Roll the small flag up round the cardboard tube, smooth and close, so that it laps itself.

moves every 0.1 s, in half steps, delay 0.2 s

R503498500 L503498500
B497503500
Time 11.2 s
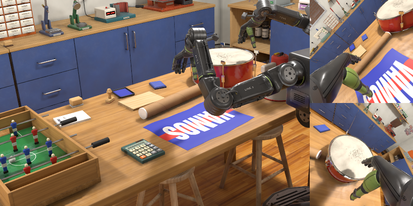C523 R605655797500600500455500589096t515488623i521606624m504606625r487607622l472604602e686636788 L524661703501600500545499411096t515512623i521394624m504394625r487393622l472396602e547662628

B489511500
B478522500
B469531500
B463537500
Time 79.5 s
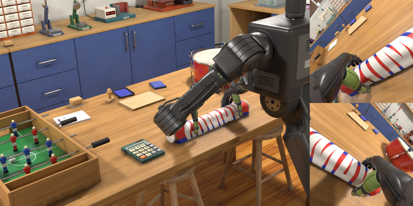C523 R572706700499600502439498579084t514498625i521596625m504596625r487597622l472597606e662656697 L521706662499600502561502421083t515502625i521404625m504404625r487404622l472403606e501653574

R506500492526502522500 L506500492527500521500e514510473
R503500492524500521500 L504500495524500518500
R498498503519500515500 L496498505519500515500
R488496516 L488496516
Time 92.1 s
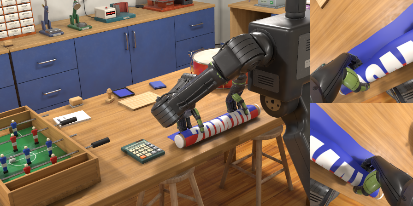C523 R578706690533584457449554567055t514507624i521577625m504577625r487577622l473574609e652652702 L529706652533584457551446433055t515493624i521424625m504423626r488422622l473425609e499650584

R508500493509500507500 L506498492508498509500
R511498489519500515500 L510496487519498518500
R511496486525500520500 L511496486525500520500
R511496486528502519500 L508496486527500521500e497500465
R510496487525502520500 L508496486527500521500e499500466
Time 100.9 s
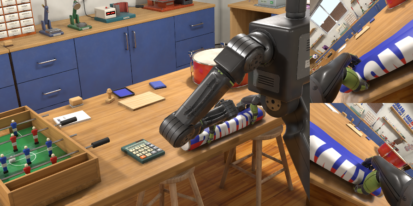C523 R584707683485597519441476577056t515511624i521582626m504582626r487582622l473580609e674658689 L534707645485597519560524423057t515489625i521418626m504417625r487417622l473418609e505656559

Li500494500
hold
hold
hold
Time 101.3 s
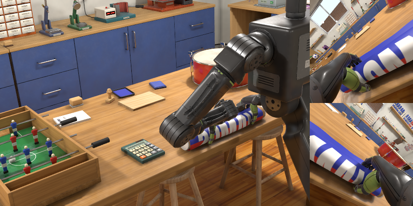C523 R584707683485597519441476577056t515511624i521582626m504582626r487582622l473580609e674658689 L534707645485597519560524424076t515498625i521408626m504408625r487408622l473407607e505656559

L500500500492500494500
L499500502484500488500
L498498503479500484500
L499498502476500482500
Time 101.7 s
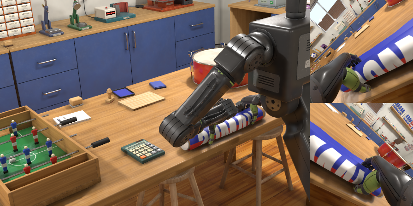C523 R584707683485597519441476577056t515511624i521582626m504582626r487582622l473580609e674658689 L534707644488598515561519423077t515499625i521408626m504407625r487408622l473407607e505656559

L499498502478500483500
L500498503479500484500
L500498503487500490500
hold
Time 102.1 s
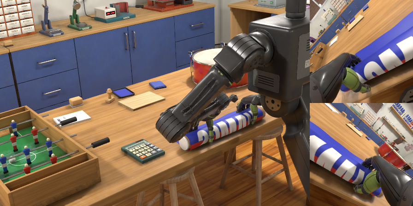C523 R584707683485597519441476577056t515511624i521582626m504582626r487582622l473580609e674658689 L534708644501600498561498421077t515499625i521408626m504407625r487408622l473407607e503654563

L500498497
R501498498502500501500
hold
hold
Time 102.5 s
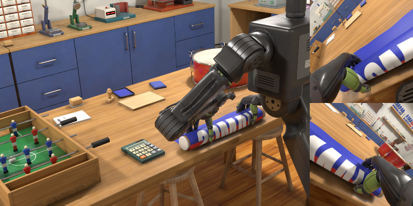C523 R584707683485597519441476577056t515511624i521582626m504582626r487582622l473580609e674659689 L534707645504600494561493421077t515499625i521408626m504407625r487408622l473407607e502654565

hold
Lt500493500i500507500m500508500r500508500l500514502
Lt500489500i500511500m500512500r500511500l500516502
Lt500490500i500510500m500512500r500511500l500508501
Rt501514499 Lt500490500i500511500m500511500r500511500l500505500
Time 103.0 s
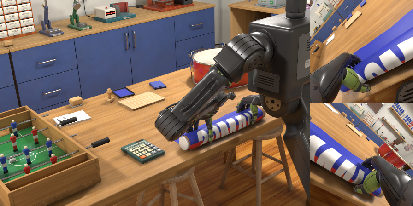C523 R584707683485597519441475577056t515511624i521582626m504582626r487582622l473580609e674659688 L534707645504600495561493421068t515495625i521412626m504412626r487412622l473416609e502654565

Lt500490500i500504500m500505500r500505500l500503500
Lt500502500i500506500m500506500r500505500
Lt500497499i500502499m500502499r500507499l500503500
Lt500492499i500504499m500503499
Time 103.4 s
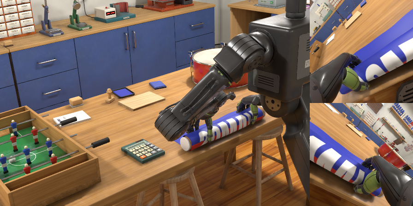C523 R584707683485597519441475577056t514511624i521582626m504582626r487582622l473580609e674658689 L534707645504600495561493421055t515491625i521421626m504421626r487420622l473422609e502654565

Lt500485499i500506499m500503499l500502500
Lr501502499l500502500
Lm500504499
Lt500485499
Li499506499r500501500
hold
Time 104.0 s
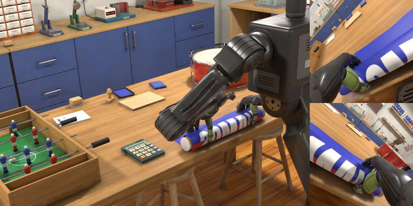C523 R584707683485597519441475577056t514511624i521582626m504582626r487582622l473580609e674658689 L534708645504600495561493421055t516493624i521423625m504423625r488422621l473424609e502654565

hold
L501498498500500500500
Rr500498500
Rt501508500i500498500m500500499r500501500l499502500
Rt501498500i500505500m500506500r500507500l500506500
Rt501491500i500510500m500509500r500510500l500512499
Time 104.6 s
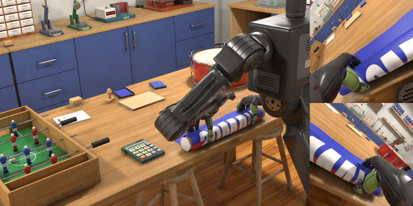C523 R584707683485597519441475577056t514511624i521582626m504582626r487582622l473580609e674658689 L534708645504600495561493421055t516493624i521423625m503423625r487422622l472424609e502654565

Rt501489500i500509500m500508500l500508499 Ll500503500
Rl500504499
Rt500497500l500502499
hold
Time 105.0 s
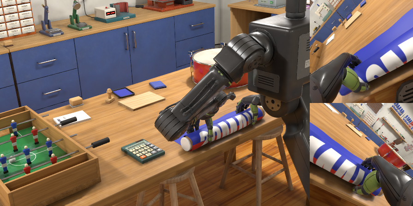C523 R584707683485597519441475577072t515504625i521591626m504591625r487592622l473592608e674659688 L534708644504600494561493421054t516493624i521423625m503423625r487422622l472424609e502654565

R501498498498500499500l500501500
R500498500491500493500l500501500
R499498502483500486500
R498498503478500483500
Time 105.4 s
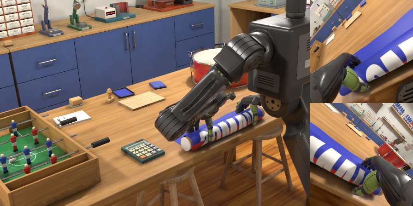C523 R584707683486597518441477577077t515501625i521593626m504592625r487592622l473594607e674659689 L534708644504600494561493421054t516493624i521423625m503423625r487422622l472425609e502654565

R498498503478500483500
R499498502478498483500
R502498501479498484500
R502498501487500490500
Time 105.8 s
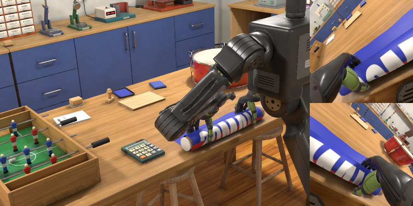C523 R584707683499600502439498579077t515501625i521593626m504592625r487592622l473594607e671657692 L534708645504600494561493421055t516493624i521423625m503423625r487422622l472425609e502654565

Ll500501500
Lr500502500
hold
hold
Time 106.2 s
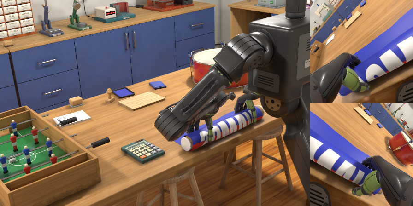C523 R584707683505600494439508579077t515501625i521593626m504592625r487592622l473594607e669656694 L534708645504600494561493421054t516492624i521423625m503423625r487422622l472425609e502654565

Rt500510500i500490500m500489500r500490500l500490502
R501498498t500511500i500489500m500488500r500489500l500489502
Rt500510500i500490500m500488500r500489499l500487501
Rt500510500i500490500m500495500l500496500
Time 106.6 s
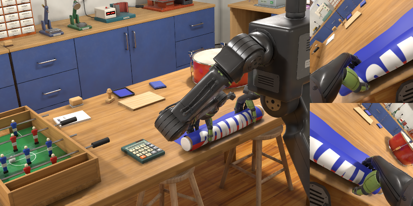C523 R584707683505600494439507579066t515506625i521587626m504586625r487587622l473587609e669656694 L534708645504600494561493421054t516493624i521423625m503423625r487423622l472425609e502654565

Rt500509500i500495500m500495500r500495500l500496500
Rt500498500i500494500m500495500r500495500l500496500
Ri500499500m500494500r500495500
Rt500503499i500498499m500499499r500494500l500497500
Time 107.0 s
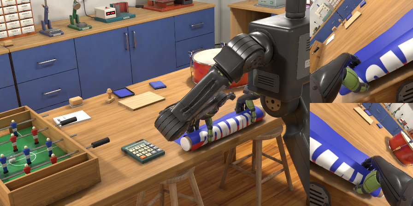C523 R584707683505600494439508579055t515510625i521580626m504580626r487580622l473580609e669656694 L534708644504600494561493421054t515493624i521424625m503423625r487422622l472424609e502653565

Rt500510499i500497499m500499499
Rt500515499i499495499m500498499l500498500
Ri499494499
Rt500515499m500497499r501497499
Rl500497500
Rm500497500
Ri500494500r500498500
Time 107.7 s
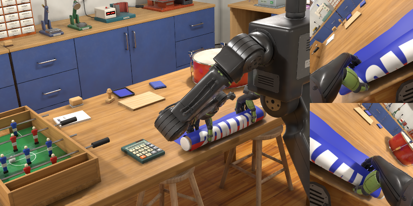C523 R584707683505600494439507579055t516508624i521577625m504577625r487577622l473577609e669656694 L534708645504600494561493421054t514493624i521424625m503423625r487422622l472424609e502653565

hold
hold
hold
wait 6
Rt500516499i500494499m500497499l500499500
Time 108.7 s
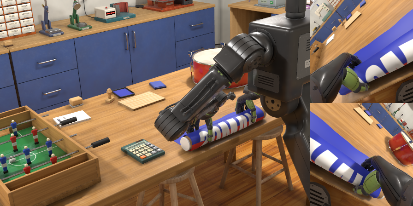C523 R584707683505600494439507579055t515507624i521577626m504577625r487578622l473576609e669656694 L535708644504600494561493421055t514493624i521424625m503423625r487422622l472424609e502653565

hold
hold
Rl500499500
hold
hold
Rl500499500
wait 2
Rl500499500
hold
R501492498498500499500e495494509 L500492500498498499500
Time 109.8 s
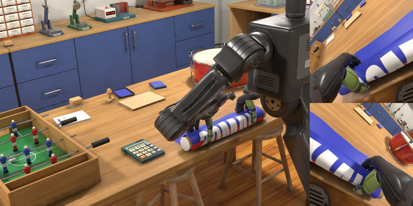C523 R584707683504600494439507579055t515508624i521577625m504577625r487578622l473577609e669656694 L534708644504600494561493421055t514493624i521424625m503423625r487422622l472424609e502653565

R501482498497500498500 L500482500495498496500
R499484502489500491500 L500484500489500491500l500501500e486488517
R499490504481500485500 L498490503481500485500
R498494503478500483500 L496494505476498482500
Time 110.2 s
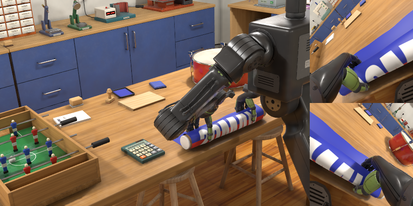C523 R584705683506599492439510579055t515508624i521577625m504577625r487578622l473577609e668655695 L534706644506599491561490421054t514493624i521424625m503423625r487422622l472424609e501653566

R498498503476502482500 L498496503476498479500
R498500503475500480500 L498498503475498480500
R498500503475500480500l500499500 L499498504475500480500
R499500504476500482500 L499500504476500482500
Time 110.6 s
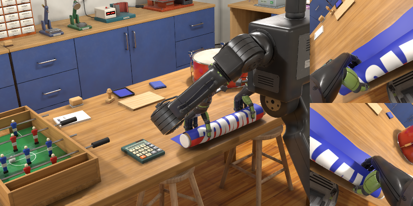C523 R584705683519595475442532575055t515508624i521577625m504577625r487578622l473577609e663654698 L534705645520595474558468425054t514493624i521424625m504423625r487422622l472423609e499651571

R498500503479500484500 L498500503478498483500
R499500502486500489500 L499500502486498489500
hold
Li500506500
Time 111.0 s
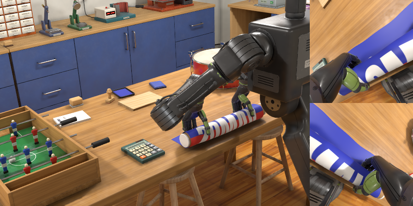C523 R583705683531586459448552568055t515508624i521577625m504577625r487578622l473577609e658653700 L534705645531585459552448432054t514493624i521424625m503423625r487422622l472423609e498650578

hold
R501498498 Lt501485499
Lt501484499i500506499
Lm501504500
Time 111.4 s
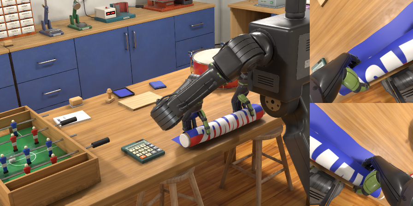C523 R584705683532585458448553567055t515508624i521577625m504577625r487578622l473577609e657653700 L534705645532585458552447433054t514493624i521424626m503423625r487422622l472423609e498650579

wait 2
R501494498 L501494498498498499500m500504499
R500490500497500498500 L500490500497498498500
R500488500 L499488502495500496500
R500490500498500496500 L500490500495500496500i500506499
